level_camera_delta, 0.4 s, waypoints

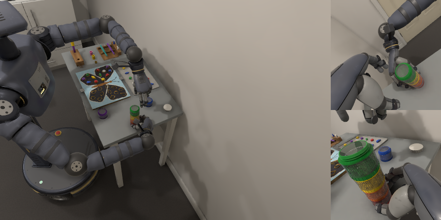R -45 1000 660, -60 65 46, 61 1 79, 40, tips 15 17 124, 24 73 125, 7 71 125, -10 43 56, -22 42 51. L -36 843 702, 0 100 0, -46 0 89, 73, tips 16 -3 125, 24 -92 126, 6 -90 126, -10 -41 63, -21 -39 56. Base. Camera 1021, 9 79 60, 99 -11 0

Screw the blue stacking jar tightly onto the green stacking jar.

R497502495500555500485t502542485i497476492m499480493r500499500l500500500 L532551572499414501499t500500500i500501500m500500500r500500503l500500503 B500500500
